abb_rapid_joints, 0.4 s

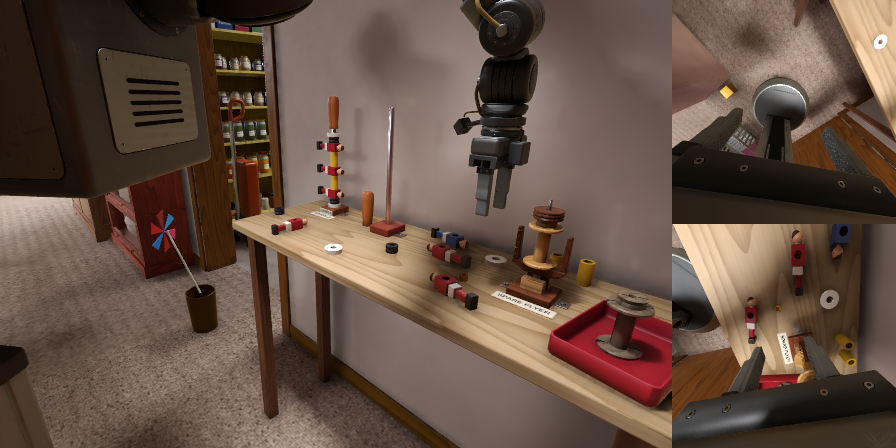R joints 119 16 130 107 37 15 100, 408 -553 899, -1 0 -100, 78 -63 -1, 56. L joints 137 3 -106 133 -47 26 -137, 314 38 1068, 0 0 -100, 0 -100 0, 110. Torso joints 715. Camera -251 -378 1081, 93 15 -33, 16 -99 -1
T_ROB_R: MoveAbsJ [118.6,15.5,130.3,106.9,37.2,14.7,99.8], vmax, fine, tool0;
T_ROB_R: g_MoveTo 55.8;
T_ROB_L: MoveAbsJ [137.4,3.3,-106.4,132.8,-47.4,25.9,-137.4], vmax, fine, tool0;
T_ROB_L: g_MoveTo 110.0;
Set_torso [715.1];

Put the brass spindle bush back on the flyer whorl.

T_ROB_R: MoveAbsJ [103.1,10.6,129.7,102.5,46.4,4.6,65.4], vmax, fine, tool0;
T_ROB_L: MoveAbsJ [137.5,3.4,-106.3,132.7,-47.4,26.1,-137.5], vmax, fine, tool0;
Set_torso [713.9];
